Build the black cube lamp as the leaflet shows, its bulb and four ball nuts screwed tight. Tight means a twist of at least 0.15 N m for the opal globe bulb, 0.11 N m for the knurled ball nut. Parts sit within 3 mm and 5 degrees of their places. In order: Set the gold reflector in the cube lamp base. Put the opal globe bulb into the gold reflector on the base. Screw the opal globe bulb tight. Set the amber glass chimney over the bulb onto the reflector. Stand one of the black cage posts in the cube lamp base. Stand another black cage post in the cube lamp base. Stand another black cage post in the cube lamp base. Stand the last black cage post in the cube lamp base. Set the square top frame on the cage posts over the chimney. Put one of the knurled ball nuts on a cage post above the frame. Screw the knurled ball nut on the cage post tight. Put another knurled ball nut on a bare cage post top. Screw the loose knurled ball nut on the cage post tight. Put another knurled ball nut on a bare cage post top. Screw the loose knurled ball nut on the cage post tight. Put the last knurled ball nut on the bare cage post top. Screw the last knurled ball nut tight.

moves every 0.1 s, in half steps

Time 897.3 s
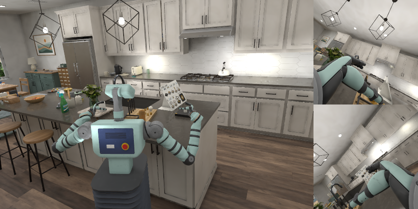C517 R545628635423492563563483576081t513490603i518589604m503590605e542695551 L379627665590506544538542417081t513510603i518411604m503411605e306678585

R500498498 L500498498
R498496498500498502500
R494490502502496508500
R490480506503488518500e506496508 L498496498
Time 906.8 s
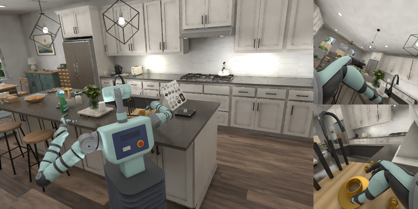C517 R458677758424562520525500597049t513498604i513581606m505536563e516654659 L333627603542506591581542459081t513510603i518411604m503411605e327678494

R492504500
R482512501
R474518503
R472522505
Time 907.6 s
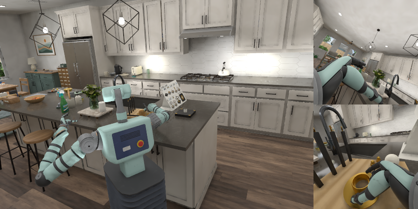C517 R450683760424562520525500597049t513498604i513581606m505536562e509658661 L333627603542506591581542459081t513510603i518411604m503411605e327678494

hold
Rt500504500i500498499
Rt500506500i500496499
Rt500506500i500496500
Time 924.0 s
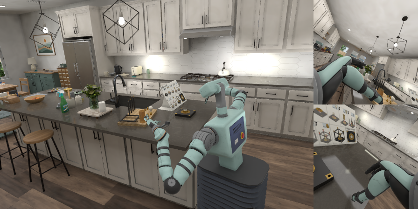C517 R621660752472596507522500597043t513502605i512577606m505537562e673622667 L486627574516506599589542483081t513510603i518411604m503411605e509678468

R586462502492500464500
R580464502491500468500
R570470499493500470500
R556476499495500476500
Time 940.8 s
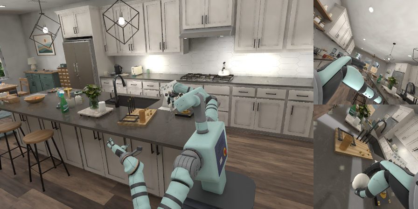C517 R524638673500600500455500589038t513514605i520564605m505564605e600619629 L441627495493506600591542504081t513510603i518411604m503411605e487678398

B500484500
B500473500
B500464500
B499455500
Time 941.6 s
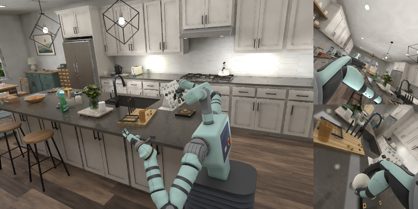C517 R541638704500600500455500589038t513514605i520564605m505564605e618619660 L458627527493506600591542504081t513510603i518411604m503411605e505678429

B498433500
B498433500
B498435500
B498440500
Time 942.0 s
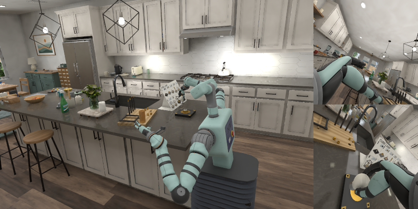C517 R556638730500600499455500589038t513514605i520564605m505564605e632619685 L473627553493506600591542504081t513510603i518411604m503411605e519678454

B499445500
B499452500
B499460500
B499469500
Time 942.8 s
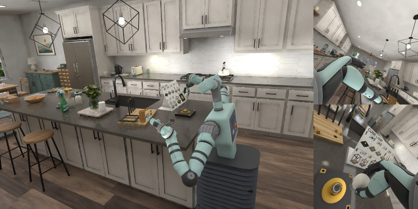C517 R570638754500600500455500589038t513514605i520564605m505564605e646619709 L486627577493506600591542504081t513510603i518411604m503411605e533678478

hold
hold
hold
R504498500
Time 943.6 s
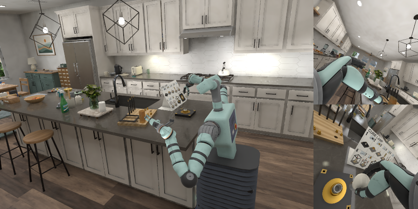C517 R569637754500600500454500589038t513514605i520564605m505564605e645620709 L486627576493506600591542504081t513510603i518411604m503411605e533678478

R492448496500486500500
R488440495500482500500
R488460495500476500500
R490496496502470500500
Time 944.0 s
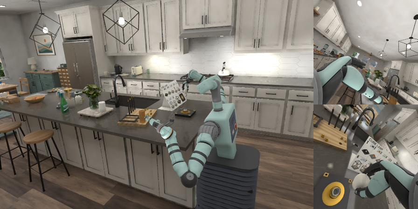C517 R566627753500600499442501582038t513514605i520564605m505564605e639622711 L486627576493506600591542504081t513510603i518411604m503411605e533678478

R496544496502470500500
R502582498500472500500
R504598498500472500500e545510488
R502598498500472502500e532518493
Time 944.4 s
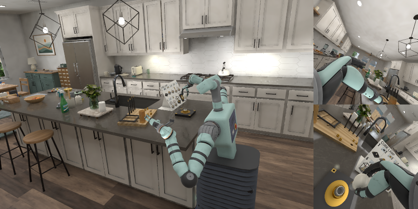C517 R566642753501600500425501567038t513514605i520564605m505564605e646623709 L486627576493506600591542504081t513510603i518411604m503411605e533678478

R502588498500476502500e522532499
R502574498500480500500e514542503
R502554498500488500500
R502534498
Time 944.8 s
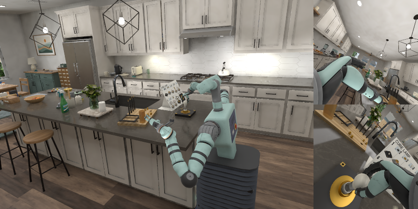C517 R566659753500600500416500555038t513514605i520564605m505564605e650631709 L486627576493506600591542504081t513510603i518411604m503411605e533678478

R502516496
hold
hold
hold
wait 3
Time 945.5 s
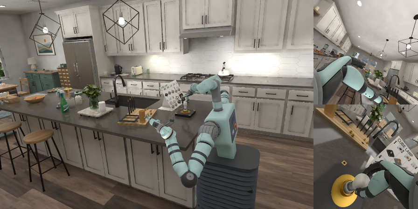C517 R566662753500600500416500555038t513514605i520564605m505564605e650632710 L486627576493506600591542504081t513510603i518411604m503411605e533678478

hold
R502494496
R502496496
R502502496
R502504498
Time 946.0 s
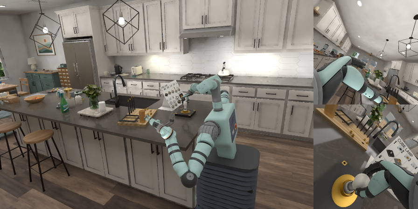C517 R566662753500600500416500555038t513514605i520564605m505564605e651632709 L486627576493506600591542504081t513510603i518411604m503411605e533678478

R502506498
R502506498
R502506496
R502506496
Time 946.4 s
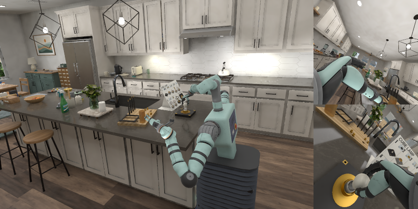C517 R566664753500600500416500555038t513514605i520564605m505564605e651633710 L486627576493506600591542504081t513510603i518411604m503411605e533678478

R502506498
R502506498
R502506498t500510499i499493499m501497500
hold
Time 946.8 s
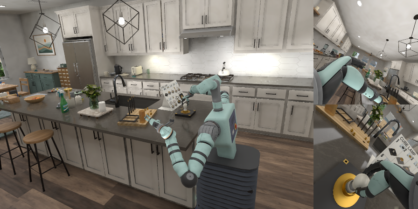C517 R565666753500600500416500555037t513515604i520564605m505565605e651634710 L486627576493506600591542504081t513510603i518411604m503411605e533678478

R504496496i499492498m501496499
Rt500510498m500495498
hold
Rm500495499
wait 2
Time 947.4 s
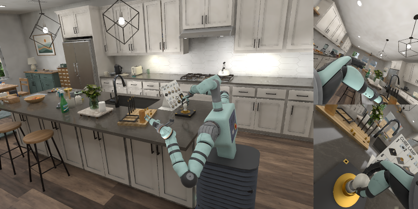C517 R565666753500600500416500555037t512516604i520565605m505565605e651634710 L486627576493506600591542504081t513510603i518411604m503411605e533678478

R504496498500510500500t501511498i499491499m500493499
R504496498500526500500t501512498i499490499
R502498496500556500500
R502500496500582500500i498490498
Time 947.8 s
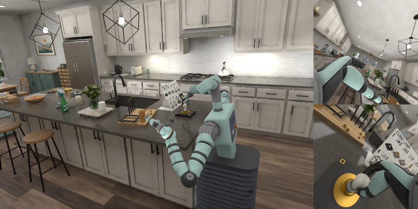C517 R565666753501600499430501572036t512516604i520564605m505565605e650629709 L486627576493506600591542504081t513510603i518411604m503411605e533678478

R504500498500592500500t502512498
R504502498500594500500
R504502498500596500500
R504502498500596500500
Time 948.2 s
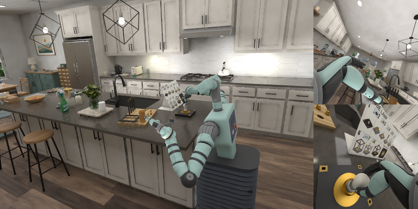C517 R565666753500600499494501600036t514516604i520565605m506565605e640632713 L486627576493506600591542504081t513510603i518411604m503411605e533678478

R502504498500596498500
R502504498500590498500t500509499i499492499m500495499
R502502498502560498500t499503500i500497500m500499500
R502502498502528498500t499500500i500501500m500501500e472486501
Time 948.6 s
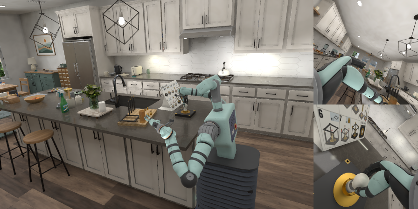C517 R565666753500600500552500586037t514515605i520565605m506565605e626632715 L486628576493506600591542504081t513510603i518411604m503411605e533678478

R504502498500502500500t500499500i500502500m500502500
R504502498500478500500t500499500i499502500m500502500e516496499
R504502500500444500500t500498500i499502500m500503500
R504500500498414500500t500495500i500505500m500505500e570506491 Le498500502
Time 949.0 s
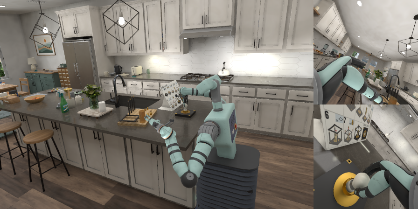C517 R566667753500600500536500593043t514512605i520568605m506567605e630631714 L486627576493506600591542504081t513510603i518411604m503411605e533678478

R504496498500398500500t499494500m500504500
R502494498502394502500t499496500i500503500m500502500
R500492498500394502500i500499500
R500494498500396502500t499500500i500499500
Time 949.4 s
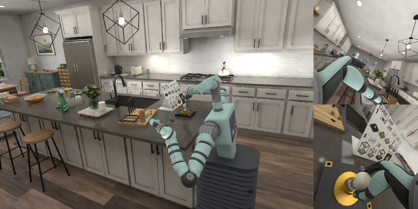C517 R566667752501600499460501592051t513508605i520572605m506571605e647624710 L486627576493506600591542504081t513510603i518411604m503411605e533678478

R500494498500396502500
R502492500500396504500
R502492504500398504500
R502494504500398504500
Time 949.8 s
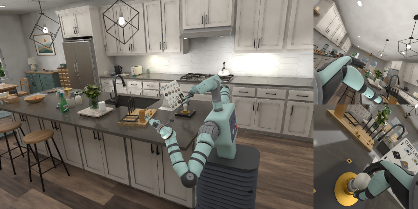C517 R566667752501600500407501537051t513508605i520571605m506571605e650621707 L486627576493506600591542504081t513510603i518411604m503411605e533678478

R502496502500398502500
R502498500500396502500t500502500i500497500m500497500
R500498496498396500500t500508500i500495500m500495500
R498498494500402498500t500509500i500495500m500495500
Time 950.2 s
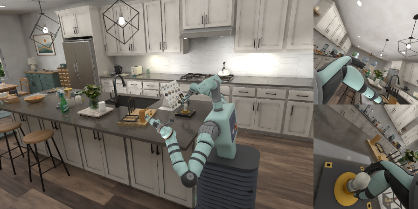C517 R566667753499600499408499461047t513510605i520569605m505570605e636638714 L486627576493506600591542504081t513510603i518411604m503411605e533678478

R498498494502432498500t500504500i500501500m500500499
R502496496500468498500i500502500m500501500
R504496496500498498500t500505499i500497500m500497499
R502496496500524500500t500511498i500493500m500493499
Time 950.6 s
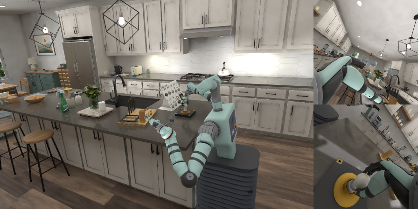C517 R566667753500600500423500436043t513514605i520569605m505568605e625639715 L486627576493506600591542504081t513510603i518411604m503411605e533678478

R502496498500558500500t501515497i499491499m500491498
R504496498500586500500
R504496498500598500500t502515497i499493499m499491499
R502494498500600500500i499492499e575422471
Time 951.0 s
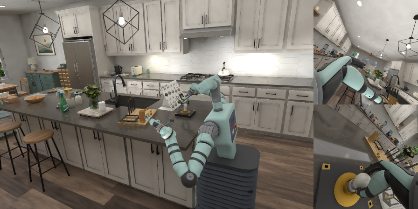C517 R566667753501600500401501487039t513516604i520567605m505567605e643634712 L486627576493506600591542504081t513510603i518411604m503411605e533678478

R502494498500602502500
R502496498500602502500t500514497
R502498496500600502500
R502498498500600502500
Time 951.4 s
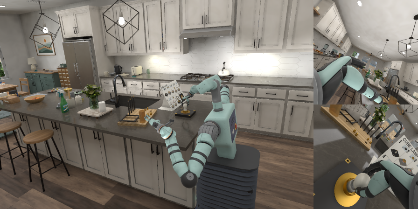C517 R566667752501600500419501559038t513516604i520566605m505567606e650618706 L486627576493506600591542504081t513510603i518411604m503411605e533678478

R502498498500602502500
R504498500500604500500
R504498500500604500500
R504498500502604500500
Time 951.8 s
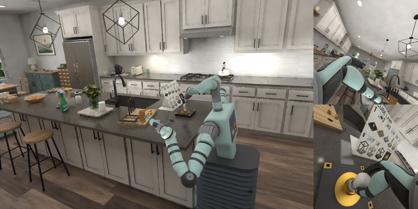C517 R565667752499600498483502599038t514516604i520567605m505567606e643628711 L486627576493506600591542504081t513510603i518411604m503411605e533678478

R504498500502602498500
R504496500502596496500t499510498i499494499m500494498
R504496500502566498500t499504500i500498500m500498500
R504496500502532498500t499500500i500501500m500501500
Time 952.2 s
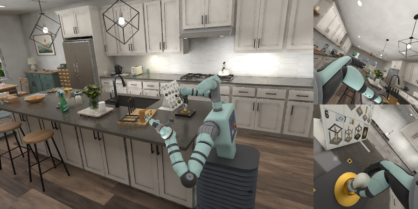C517 R565667753499600500547501588039t514514604i521566605m505566606e628632714 L485628576493506600591542504081t513510603i518411604m503411605e533678478

Rt500500499i500502500m500502500
Rt500500499i500503500m500503500
Rt500499500i500503500m500504500
Rt500498500i500504500m500504500
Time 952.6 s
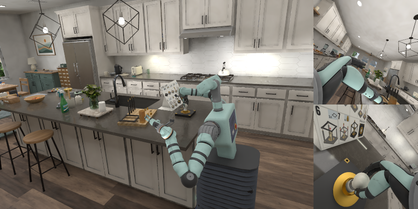C517 R566667753500600500551500586045t514512604i521569605m505569606e626632715 L486627576493506600591542504081t513510603i518411604m503411605e533678478

Rt500498501i500501500
Rt500498500m500501500
R502496498500494500500
R502496498500484500500t499498500
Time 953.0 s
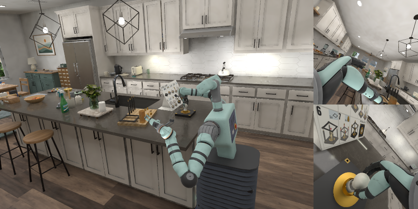C517 R566667753500600500549500587049t514510604i521570605m505571606e627632715 L486627576493506600591542504081t513510603i518411604m503411605e533678478

R502498498500460502500i499500500e530496497
R502498498500426502500
R504496498500404500500
R504494498502396500500
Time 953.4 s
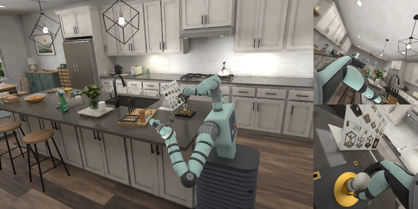C517 R566668753501600499503501600050t513508604i520570605m505571606e638630713 L486627576493506600591542504081t513510603i518411604m503411605e533678478

R502494498500394502500
R500494496500394502500
R500494498500396502500
R500494500500398502500
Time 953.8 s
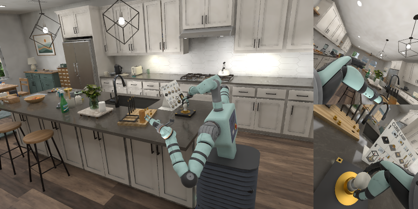C517 R566668752502600499431502572050t513508604i520571605m505571606e650619707 L486627576493506600591542504081t513510603i518411604m503411605e533678478

R502494504500398504500
R502494504500396504500
R502496502500396502500
R502498500498396502500
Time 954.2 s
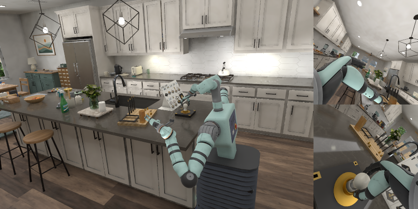C517 R566667753501600500400501503050t513508604i520571605m505571606e646628710 L486627576493506600591542504081t513510603i518411604m503411605e533678478

R502498498498396502500t499506500i500495500m501495500
R500498494500396500500
R498498494502416498500i500499500m500498500
R500496496502450498500t500504500i500501500m500501499
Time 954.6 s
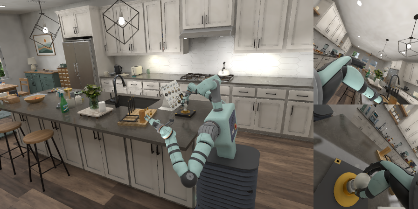C517 R566667753499600500423499436043t512513604i520568605m505568606e626639715 L486627576493506600591542504081t513510603i518411604m503411605e533678478

R502494496500484498500t500504500
R504496496500510498500i500497500m500496499
R502498496500540500500t501509499i500493500m500493500
R502496496500574500500t502514497i499491499m500491499
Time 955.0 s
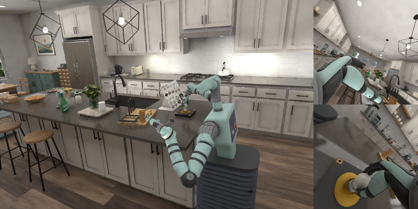C517 R566667753500600500420500441041t512515605i520567605m505568605e628639715 L486627576493506600591542504081t513510603i518411604m503411605e533678478

R502496498500594500500i499493499
R502496498500600502500t502515497i499492499m500491498
R502496498500602502500t501514497
R500498498500602502500
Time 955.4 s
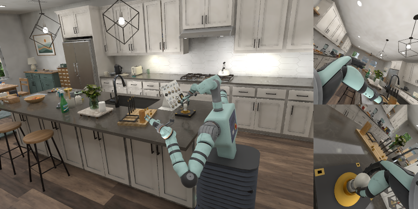C517 R566667753501600500400501510039t513516604i520567605m506567605e647628710 L486627576493506600591542504081t513510603i518411604m503411605e533678478

R500498498500600502500
R502498498500600502500
R502498498500602502500
R504498498500602502500
